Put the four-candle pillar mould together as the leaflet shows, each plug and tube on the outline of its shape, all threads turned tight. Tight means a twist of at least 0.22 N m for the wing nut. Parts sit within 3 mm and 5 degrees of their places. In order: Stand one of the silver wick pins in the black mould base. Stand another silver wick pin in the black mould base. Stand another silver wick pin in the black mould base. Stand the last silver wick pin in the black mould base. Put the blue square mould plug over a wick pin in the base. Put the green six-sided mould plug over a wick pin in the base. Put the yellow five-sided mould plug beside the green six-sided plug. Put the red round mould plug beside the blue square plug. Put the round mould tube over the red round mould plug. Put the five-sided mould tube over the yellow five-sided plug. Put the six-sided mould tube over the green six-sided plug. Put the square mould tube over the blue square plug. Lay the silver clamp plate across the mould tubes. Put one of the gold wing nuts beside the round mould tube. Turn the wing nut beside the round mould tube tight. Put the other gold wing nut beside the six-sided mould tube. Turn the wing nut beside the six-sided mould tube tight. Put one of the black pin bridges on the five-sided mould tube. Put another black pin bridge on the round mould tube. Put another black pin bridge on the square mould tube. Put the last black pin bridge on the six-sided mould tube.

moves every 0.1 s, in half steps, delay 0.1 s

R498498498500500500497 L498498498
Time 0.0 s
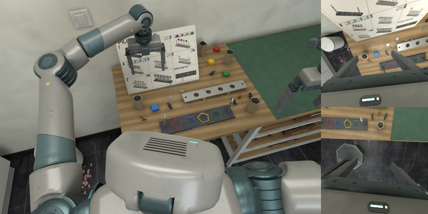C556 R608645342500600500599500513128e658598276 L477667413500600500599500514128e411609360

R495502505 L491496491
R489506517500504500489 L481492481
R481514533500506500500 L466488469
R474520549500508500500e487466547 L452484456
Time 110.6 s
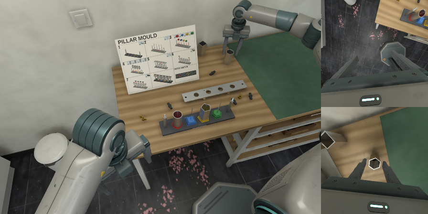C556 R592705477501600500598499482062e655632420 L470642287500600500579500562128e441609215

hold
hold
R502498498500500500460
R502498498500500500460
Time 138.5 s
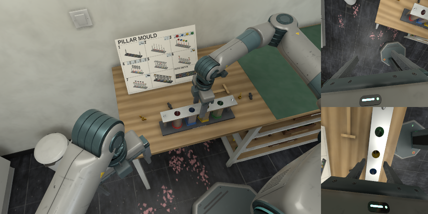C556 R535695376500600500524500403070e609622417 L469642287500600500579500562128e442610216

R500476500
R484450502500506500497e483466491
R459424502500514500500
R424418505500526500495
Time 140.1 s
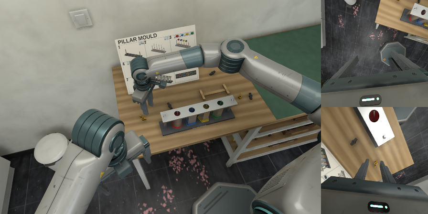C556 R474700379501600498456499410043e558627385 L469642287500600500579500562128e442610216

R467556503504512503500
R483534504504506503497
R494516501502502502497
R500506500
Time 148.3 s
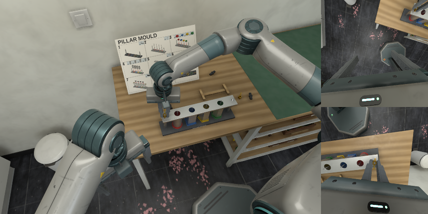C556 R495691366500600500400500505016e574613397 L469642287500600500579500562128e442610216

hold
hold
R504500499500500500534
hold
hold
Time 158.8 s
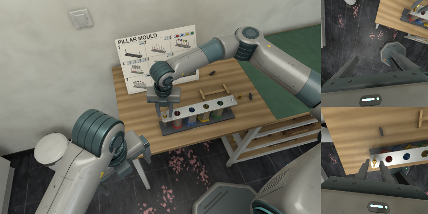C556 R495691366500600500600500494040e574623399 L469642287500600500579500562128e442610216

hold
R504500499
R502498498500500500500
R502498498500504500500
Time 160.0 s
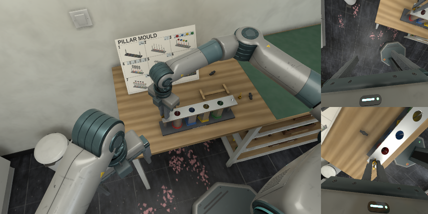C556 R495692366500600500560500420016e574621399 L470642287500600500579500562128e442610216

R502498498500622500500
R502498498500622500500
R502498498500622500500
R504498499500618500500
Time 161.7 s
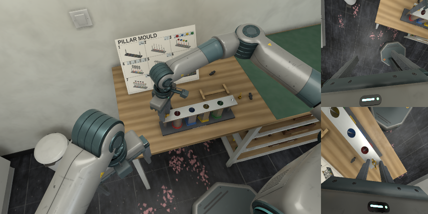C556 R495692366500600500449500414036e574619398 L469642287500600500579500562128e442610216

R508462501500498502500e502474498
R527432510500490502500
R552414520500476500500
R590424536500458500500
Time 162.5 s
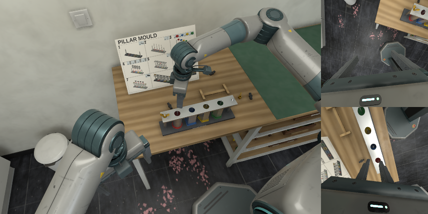C556 R519677376499600500488500401039e598611411 L470642287500600500579500562128e442610216

R658500563500422498500
R658502563500422498500
R660502563500422498500e662518529
R660502565500422498500
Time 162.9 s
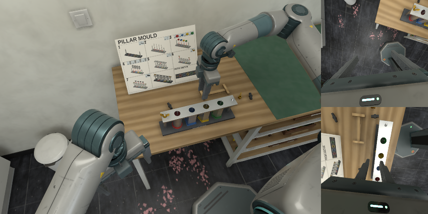C556 R541677386499600500526500403039e617614417 L469642287500600500579500562128e442610215

R660506563500422498500
R656520562498424498500
R651538560498428498500
R637568555500434498500e649550480
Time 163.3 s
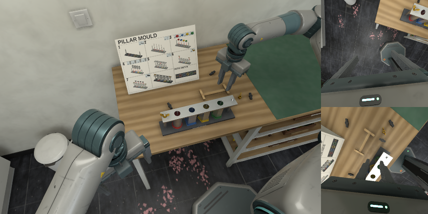C556 R567679397499600500565501424039e645618420 L470642287500600500579500562128e442610215

R624592549500440498500
R611610543500446498500
R597614537500452498500
R579606528500462498500
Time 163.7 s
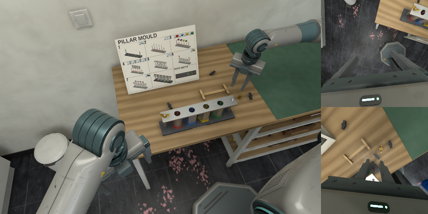C556 R589697406500600499588500452039e673629415 L470642287500600500579500562128e442610216

R559594521500472500500
R536570514502482500500
R523548508502488500500
R510526502
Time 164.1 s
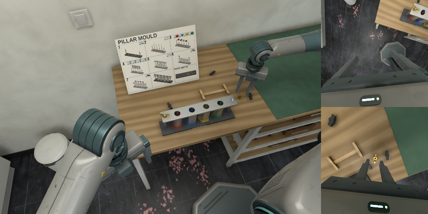C556 R596710409500600500594500465039e681635412 L470642287500600500579500562128e442610216

hold
R502502498500500500500
hold
hold
hold
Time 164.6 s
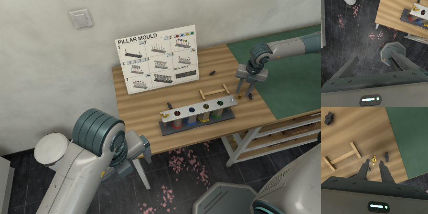C556 R597712409500600500594500466039e681636412 L470642287500600500579500562128e442610216

hold
R498500500e493494503
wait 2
R500498498
R500498498
hold
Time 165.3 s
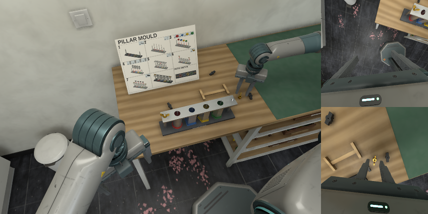C556 R596712409500600500594500466039e681635412 L470642287500600500579500562128e442610216

hold
R502510498
R502520498
R504534499
R502542500
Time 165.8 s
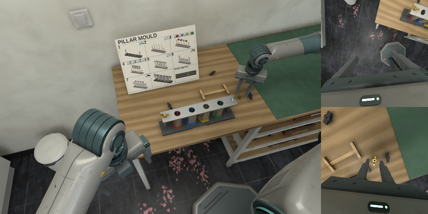C556 R596714409500600500594500466039e681636412 L470642287500600500579500562128e442610216

R502540498
R500530498
R500516498
hold
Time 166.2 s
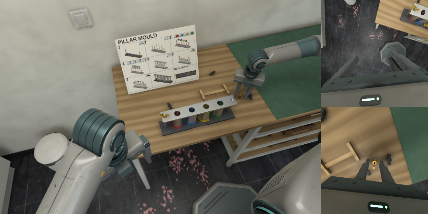C556 R597720409500600500594500466039e680638412 L470642287500600500579500562128e442610216

hold
hold
R502500498500500500461
hold
hold
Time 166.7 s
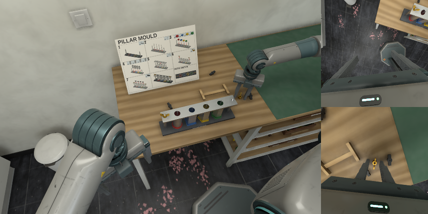C556 R596721409500600500594500466031e680639412 L470642287500600500579500562128e442610216

hold
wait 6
R499484496502498500500
R495466491502494500500
R485434481500484500500
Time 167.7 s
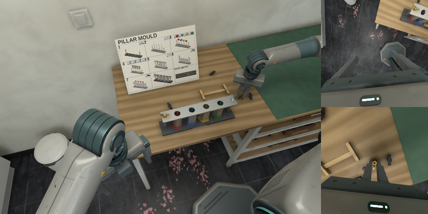C556 R597720409500600500594500466016e680639412 L470642287500600500579500562128e442610216

R474406472500476500500
R460382459500464500500e457452520
R451374448500456500500e442442521
R444378441498450498500
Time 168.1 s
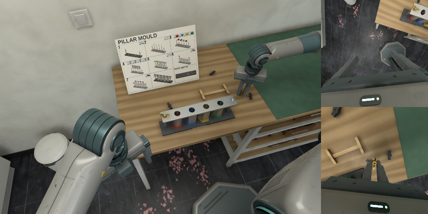C556 R592705405500600501598501480016e675631415 L470642287500600500579500562128e442610216

R443390437498446498500
R443416439498448500500
R448442445500452500500
R460466457500464500500
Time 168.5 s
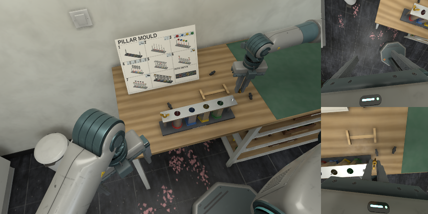C556 R582688395500600500600500510016e662624418 L470642287500600500579500562128e442610216

R474482470500474500500
R487490482
hold
hold
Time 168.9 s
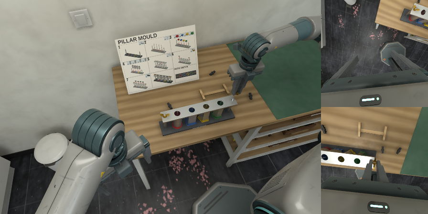C556 R577685390500600500597500524016e657623419 L470642287500600500579500562128e442610216

hold
hold
R496500489
R491502478498500500500
R490506474
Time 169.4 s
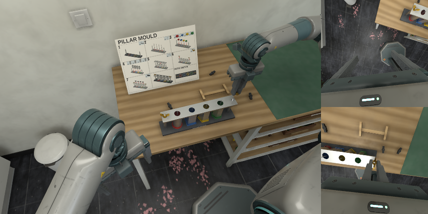C556 R577685389500600500597500524016e655623419 L470642287500600500579500562128e442610216

R491510476
R494512485
R497510491
R501508496
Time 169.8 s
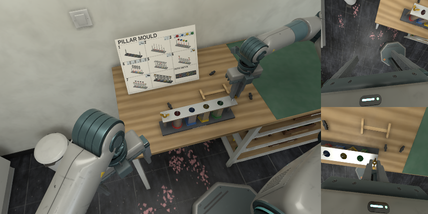C556 R575686386501600499597500524016e653623420 L470642287500600500579500562128e442610216

R502508498500500502500
R502510498
R502514498e502506500
R502518498e498504500
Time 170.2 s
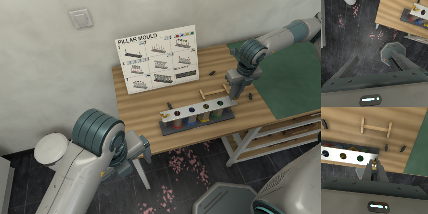C556 R575688385500600499597500524016e653624420 L470642287500600500579500562128e442610216

R502518498
hold
hold
hold
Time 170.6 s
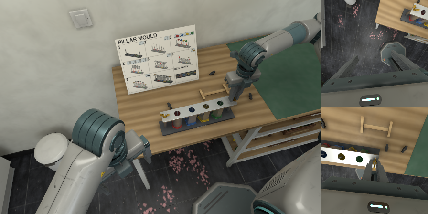C556 R575691385500600499597500524016e653625420 L470642287500600500579500562128e442610215

R500502498500524500500
R500502500500552500500
R500502500500584500500
R500502500500606500500
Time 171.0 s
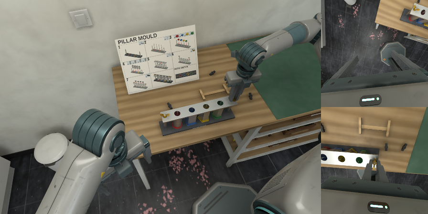C556 R575691385500600499600500508016e653625420 L470642287500600500579500562128e442610216

R500502500500620500500e500496500
R500502500500626500500
R500502500500630500500
R502502500500630500500e500496500
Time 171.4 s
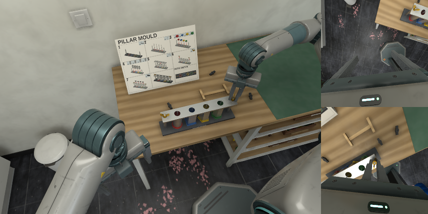C556 R575691385500600499584500445016e653625420 L470642287500600500579500562128e442610216

R502502500500630500500
R502502500500626500500
R502502500500610500500e498496500
R502502500500588500500
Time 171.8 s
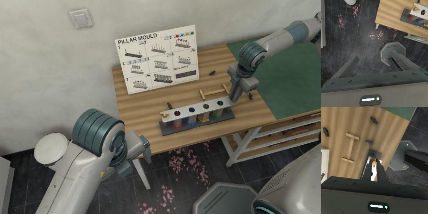C556 R575691386499600500535500406016e653624420 L470642287500600500579500562128e442610215

R502502500500556500500
hold
hold
hold
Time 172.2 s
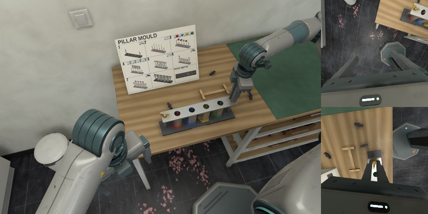C556 R575691386499600500496500400016e653623420 L470642287500600500579500562128e442610215

hold
hold
R502502498500500500534
hold
hold
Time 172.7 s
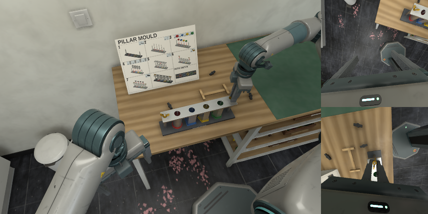C556 R575691386499600500495500400042e653623420 L470642287500600500579500562128e442610215

hold
R503492496
R503482492
R510478487500498498500
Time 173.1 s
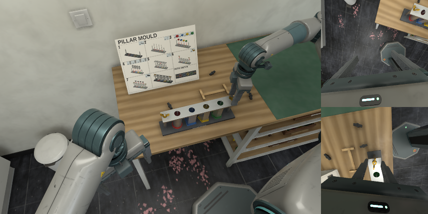C556 R575691386499600500495500400050e653623420 L470642287500600500579500562128e442610215

R521482483500492498500
R534490479500484500500
R544496474500476500500
R545498470500470500500
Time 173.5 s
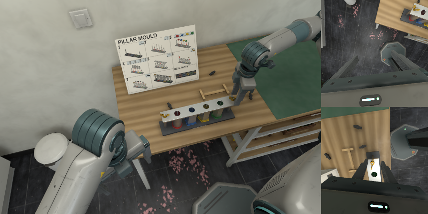C556 R578688383500600500501500400050e656622419 L469642287500600500579500562128e442610215

R536500465500468500500
R516500462500468500500e496496501
R496500459500468500500e467490503
R477498462500468500500e450490507
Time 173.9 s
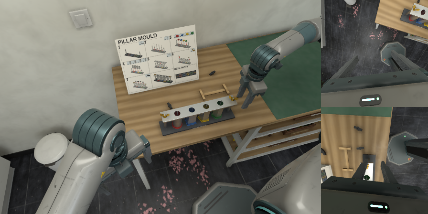C556 R583688378499600500518501402050e656621419 L470642287500600500579500562128e442610216

R464498470498468500500
R456498481498468500500
R454500495498468500500
R458500510500468500500
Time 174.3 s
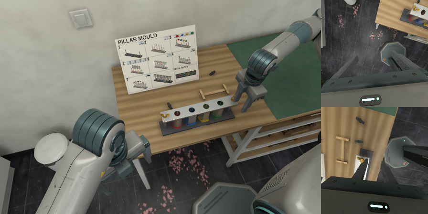C556 R577688373500600500536500407050e647621420 L470642287500600500579500562128e442610216

R470500524500468500500
R488500537500468502500
R505498545500468502500
R523498550500468502500
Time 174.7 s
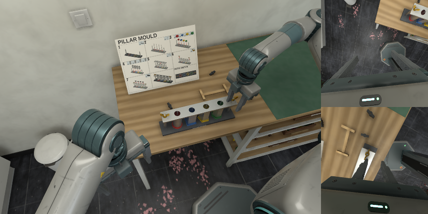C556 R573688376500600500550499414049e645622420 L470642287500600500579500562128e442610216

R539498550502468502500
R550500544502468500500
R558500533502468500500
R558500519500468500500
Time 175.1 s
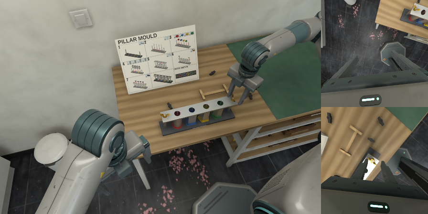C556 R578688385500600500567500426050e658624419 L469642287500600500579500562128e442610215

R554500502500468500500
R543500484500468498500e533500493
R531500470500468498500e513492496
R515498458500468498500e488490502
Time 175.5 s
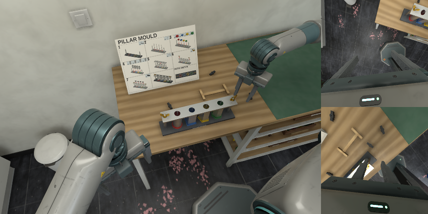C556 R586689386499600500580500440050e665624417 L470642287500600500579500562128e442610215

R497498451500468500500e471498508
R481498455500468500500e450496511
R470498459500468500500e441498513
R464498472500468500500
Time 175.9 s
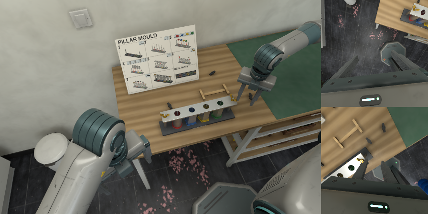C556 R586689379500600500589500455050e659623419 L470642287500600500579500562128e442610216

R461498490500468500500
R464500511500468500500
R471500530500468500500
R481500546500468502500
